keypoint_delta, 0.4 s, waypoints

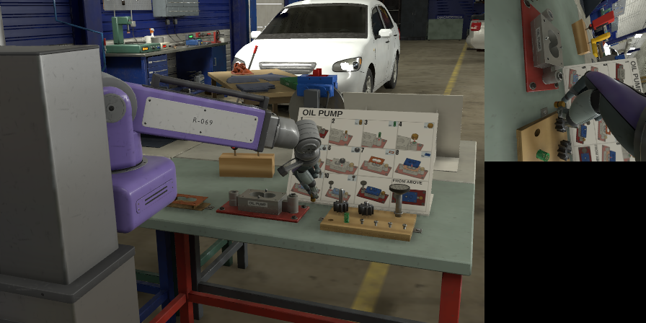R 180 481 1399, 42 90 13, -31 1 95, 0, tips 14 39 122, 16 63 122, 7 33 73, -8 29 66, -17 31 58. Base. Camera 563, -1 27 96, 100 3 0

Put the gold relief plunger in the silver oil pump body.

R464484533494499524479500526t502512495i502487497m500499498r499500497l501500500 B500500500
